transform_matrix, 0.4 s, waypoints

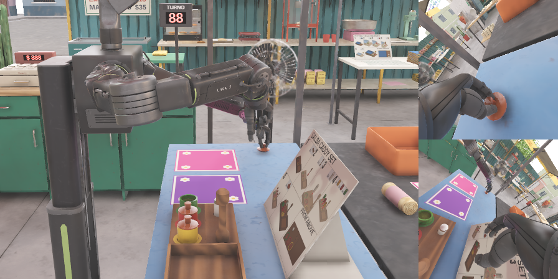R 451 -250 321, 0 0 -100, 34 94 0, 44, tips 13 11 104, 20 67 105, 5 68 105, -8 34 56, -17 33 50. L 602 504 35, 0 0 -100, -77 -64 0, 10, tips 13 -29 105, 20 -52 106, 5 -52 105, -8 -34 52, -18 -33 47. Base. Camera 294 -1385 670, 4 95 -31, 100 -4 0
right matrix: -0.940 0.341 -0.001 0.451 0.341 0.940 -0.001 -0.250 0.000 -0.001 -1.000 0.321; gripper: 0.044; thumb: 0.013 0.011 0.104; index: 0.020 0.067 0.105; middle: 0.005 0.068 0.105; ring: -0.008 0.034 0.056; little: -0.017 0.033 0.050
left matrix: 0.639 -0.769 0.000 0.602 -0.769 -0.639 -0.002 0.504 0.002 0.001 -1.000 0.035; gripper: 0.010; thumb: 0.013 -0.029 0.105; index: 0.020 -0.052 0.106; middle: 0.005 -0.052 0.105; ring: -0.008 -0.034 0.052; little: -0.018 -0.033 0.047
base: 0.000 0.000 0.000

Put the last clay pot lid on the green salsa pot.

right thumb: 0.012 0.010 0.104; ring: -0.008 0.034 0.055
left matrix: 0.522 -0.853 -0.003 0.585 -0.853 -0.522 -0.007 0.473 0.004 0.006 -1.000 0.100; gripper: 0.000; thumb: 0.013 -0.036 0.103; index: 0.019 -0.048 0.104; middle: 0.005 -0.049 0.104; ring: -0.008 -0.034 0.050; little: -0.018 -0.034 0.045
